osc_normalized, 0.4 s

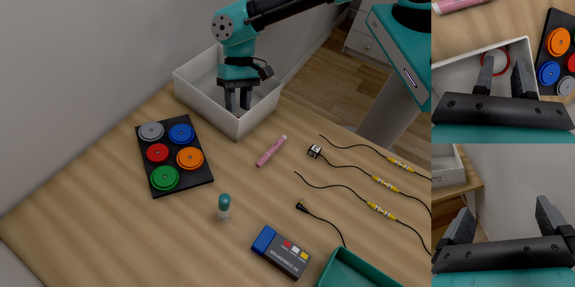R 555 -139 273, 90 14 -42, 33 -85 42, 94. L 736 273 89, 3 54 -84, 95 24 18, 30. Camera 860 807 677, -8 -58 -81, -99 10 3

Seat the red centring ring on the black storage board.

[0.000, 0.000, 0.000, 0.000, 0.000, 0.000, -1.00, -0.001, 0.005, -0.076, -0.002, 0.012, 0.002, 0.86]
